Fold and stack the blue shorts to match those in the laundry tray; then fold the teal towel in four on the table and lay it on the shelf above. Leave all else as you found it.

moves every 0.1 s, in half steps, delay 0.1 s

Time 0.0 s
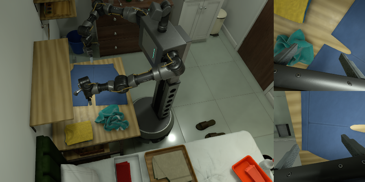C555 R418865587500600500540500408110e442771636 L428869479500600500460500592110e495801468

hold
L500500498
L500504490500498502500
L498508477499496504500
L499516461499494506500
L499522447499492508500
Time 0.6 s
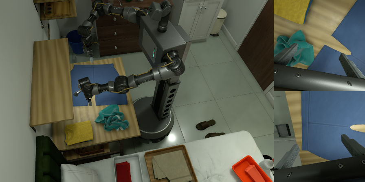C555 R418865587500600500540500408110e442771636 L428870477499600500459500591110e495802467

L500530431500490510500
L503534417500490512500e528528446
L507538406497490514500e538534438
L515540397495490517500e547540433
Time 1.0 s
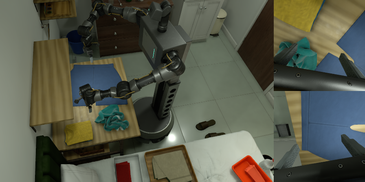C555 R418865587500600500540500408110e442771636 L428875464492600499453497588110e500807459

L524546391495490517500e560546428
L533546386494494519500e569546423
L545548386494498519500e580544419
L558550393493502517500e590540417
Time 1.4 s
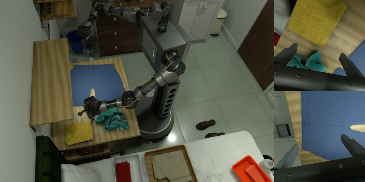C555 R418865587500600500540500408110e442771636 L433885439479598494448494585110e515818440

L575552400493506515500e603536415
L589552413495512515500e613530415
L601548425499516514500e621518416
L599532435501518514500e619500418
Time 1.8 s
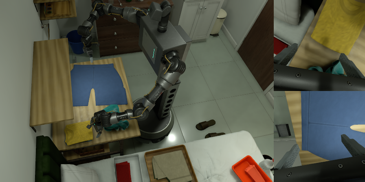C555 R418865587500600500540500408110e442771636 L449896419468594492454492588110e537824422

L593510436503518515500e615482417
L595494438503516515500e614466419
L603486437502514513500e615454425
L617484436501512508500e618446432
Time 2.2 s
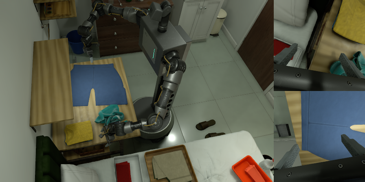C555 R418865587500600500540500408110e442771636 L466898408459591498465486593110e555820409

L624478443501512504500e616438442
L630474457502512500500e611430451
L634474469502512498500e605422458
L648488478504508491500e597420467
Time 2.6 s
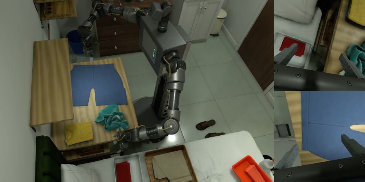C555 R418865587500600500540500408110e442771636 L491894396456590502473485595110e579808396

L679510478504500476500e586418475
L704522476502492468500e576418483
L715522480501486464500e569416488
L710512487502482464500e564424495
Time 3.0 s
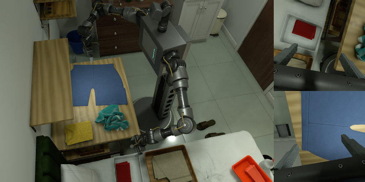C555 R418865587500600500540500408110e442771636 L532895390472596504471488595110e601786390

L698500495504480468500e559430501
L682492503503480470500e552432503
L661486507503482474500
L641482509502484478500
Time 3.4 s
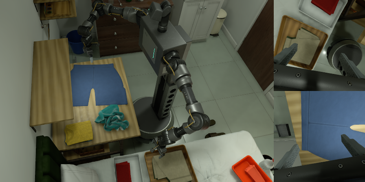C555 R418865587500600500540500408110e442771636 L567896389491600503457493590110e610775390

L620480512504486480500
L591482513503486484500
L569486513502490488500
R500500500 L543490508501494494500
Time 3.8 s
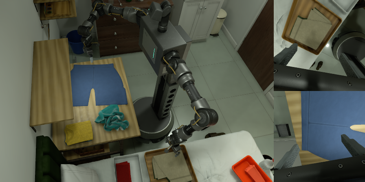C555 R418865587500600500540500408110e442771636 L592892391504600504447499585110e617766392

L522494504
L506498501500498498500
hold
hold
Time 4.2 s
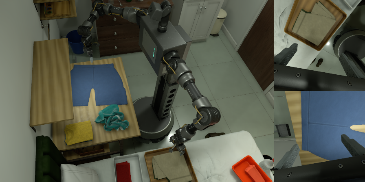C555 R418865587500600500540500408110e442771636 L598890392507600505444500583110e618764392

hold
R503502492500500502497 L479494506500502502497
R506504481498500502491 L453488514497502504491
R508508469497500504500 L427480523497504508500
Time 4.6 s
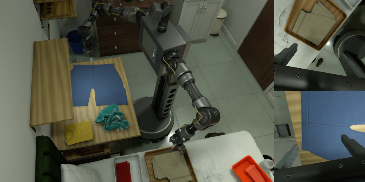C555 R418865586499600500540500408102e442772635 L596890393507600505445500583102e618764392

R509510463497498504494 L409476528494504509494
R509510459497498506500 L399476530494504509500
R509510459497500506494 L397476532496504509494
R509510461497500506500 L400478535496504509500
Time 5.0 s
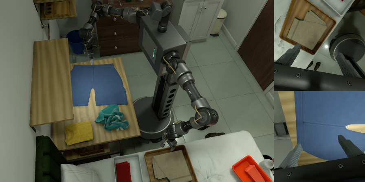C555 R420867579497600498541500409095e440773632 L580885398501600501447500585095e616766391

R509510463497498504495 L402480535494504509495
R511510463497498504500 L400482535494504509500
R509510463497500506494 L400484535496504509494e443542490
R508510465495500505500 L398488536496504509500
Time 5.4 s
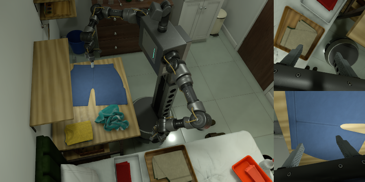C555 R422870570493600496542499409079e439777626 L557881406494600497450499586079e606776389

R506510465495500505495 L398490538494504509495
R506510467497498504500 L399494541495504507500
R506508467497498506496 L399498539495506507496
R506508467e494504475 L399500539497506508500
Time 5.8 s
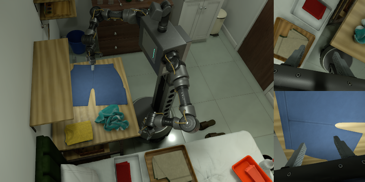C555 R423871564490599494542499409073e438778623 L538879413488599495452499588073e594783388

R506508469497500504495e495504473 L401500541497506508495
R506508469497500504500 L401498543495504507500
R507510471497500506496 L401500543495504507496
R505510470497500506500 L401500543495506507500e403528521
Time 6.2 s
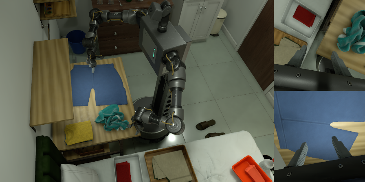C555 R424873556487599492542498409060e437780617 L516879423482598492456500590060e570795391

R505508470497500504496 L403500543495506507496e404522525
R503508470497498504500 L403500543495506507500
R505508470497498504496 L402502545497506508496e406514534
R505508474497500506500 L402502545497506508500e410510537
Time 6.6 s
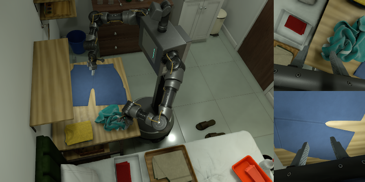C555 R425875551484598490543498410056e437782613 L498879430478597490459500591056e555798396

R503506474497500506496 L404500546494504509496e415510542
R503508474497498504500 L406500546495504507500
R502508476497498504500 L409502544495506507500
R504506480497500504500 L425502535
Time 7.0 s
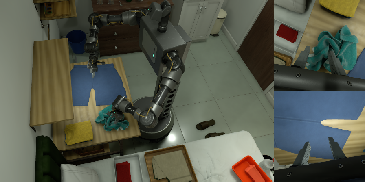C555 R425877545481597488544498410048e437785608 L475880441472595487463501593048e533801407

R502504488 L449500525497502506500
R501500494 L473500513
L493500505
hold
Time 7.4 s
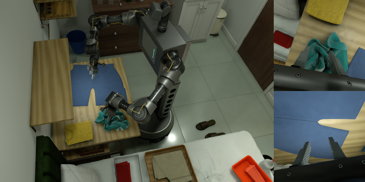C555 R426878542480597487543497410048e437785607 L466880446469594486464502593048e528802411

hold
R500500500
B502500496
B506500486
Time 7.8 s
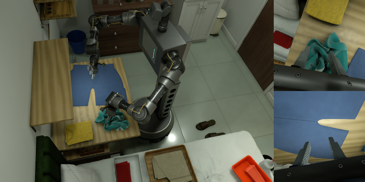C555 R426878542480597487543497410048e437785607 L466880446469594486464502593048e528802411

B512500470
L495500503 B519499455
R495504505 L493502505500502498500 B524499442
B527498435
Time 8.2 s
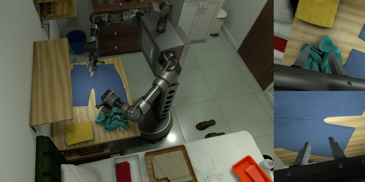C555 R422877552478597489536498407048e438785616 L455880453467594489472502596048e513802413

B530498429
L502498502 B530498428
B529498432
B526498439
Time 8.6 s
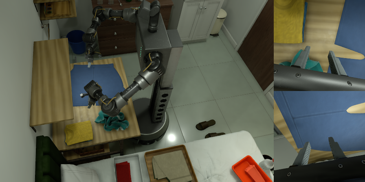C555 R414878579477597494516497401048e443785638 L425880475467594496493502600048e475802424

B522499449
B516499462
B510499476
R503496496 L505496495
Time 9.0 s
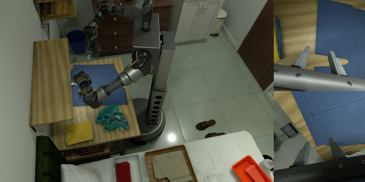C555 R412878602476597497500497400048e451785655 L406880498467594501510502599048e446802439

R503496494
L503498494
hold
R498502502
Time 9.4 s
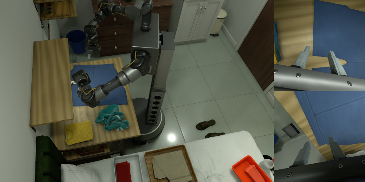C555 R412877602476597498499497400048e451785655 L406880497466594502510502599048e446802439

hold
hold
hold
hold
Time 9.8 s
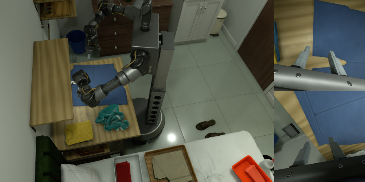C555 R412878602476597498499497400048e451785655 L406880498466594502510502599048e446802439

hold
B500500500
R500506500 L500506500
R500518500e500518500 L500518500e500518500
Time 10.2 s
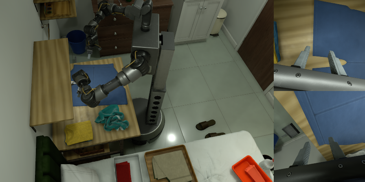C555 R412878602476597498499497400048e451786655 L406880498466594502510502599048e446802439

R500534500e500534500 L500534498e500536500
R500548500e500548500 L500548500e500548500
R500556500e502554498 L500556500e502552500
R500552500e502550500 L500552500e502550500
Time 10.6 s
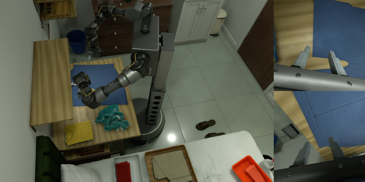C555 R412886602476597498499497400048e451795655 L406888498466594502510502599048e446811439

R500546500e500546500 L500546500e500546500
R500542500e500544500 L500542500e500544500
R502542500e500544500 L500542500e500542500
R500542500e500542500 L500542500e500542500
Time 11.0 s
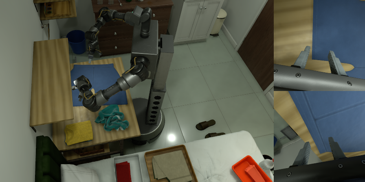C555 R412895602476597498499497400048e451804655 L406898498466594502510502599048e447820439

R500540500e500540500 L500540500e498540500
R500530500e498534502 L500528500e496534499
L500512500
hold
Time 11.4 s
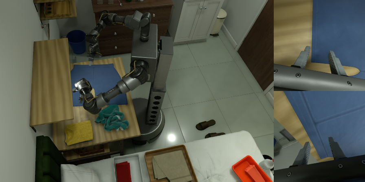C555 R412902602476597498499497400048e451810655 L406905498466594502510502599048e446826439

hold
L502502500
hold
hold
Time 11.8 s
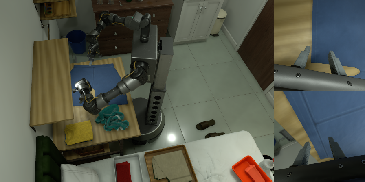C555 R412902602476597498499497400048e451810655 L406905498466594502510502599048e446827439

R484506499500498502500 L478504498500498502500
R466510498 L454508498501496506500
R446518496501496504500 L425514497500492510500
R432522496501494506500 L408518493500490512500
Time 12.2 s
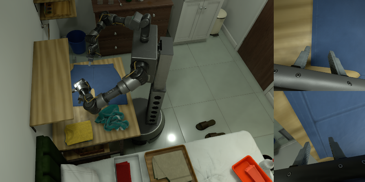C555 R408904602475597497500497400048e450811652 L400906498464593501508502600048e445827441

R427524497501494506500 L399518494502490513500
R425522499501496506500 L399516494501490514500e486500532
R427522497501496506500 L399516494501490514500e482498542
R427522497503494507500 L397514494501488514500e481500551
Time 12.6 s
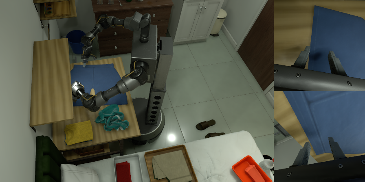C555 R392909601471596497504498400048e447814645 L379910497456590499501502600048e442828448

R427522497503494507500 L399516494501488514500e481502562
R427522497501494508500 L401514494501490514500
R442516498501496506500 L421512496500492512500
R462512499501498504500 L445506498501494508500
